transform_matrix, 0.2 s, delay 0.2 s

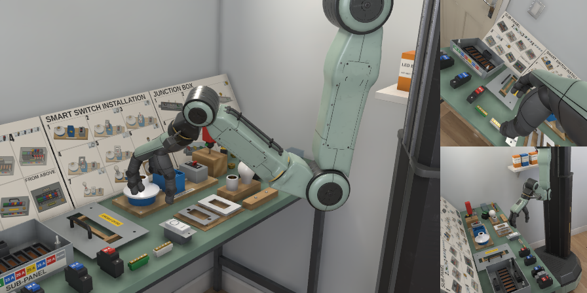R 508 47 990, 1 0 -100, 92 -39 1, 77, tips 20 8 149, 31 105 150, 8 104 150, -13 49 80. Base. Camera 172 1089 1518, 16 -92 -35, -98 -17 2
matrix: 0.388 0.921 0.007 0.508 0.922 -0.388 0.001 0.047 0.004 0.006 -1.000 0.990; gripper: 0.077; thumb: 0.020 0.008 0.149; index: 0.031 0.105 0.150; middle: 0.008 0.104 0.150; ring: -0.013 0.049 0.080
base: 0.000 0.000 0.000

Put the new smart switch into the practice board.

matrix: 0.477 0.879 0.015 0.488 0.879 -0.477 -0.009 -0.041 0.000 0.017 -1.000 0.940; middle: 0.008 0.105 0.150; ring: -0.013 0.049 0.079
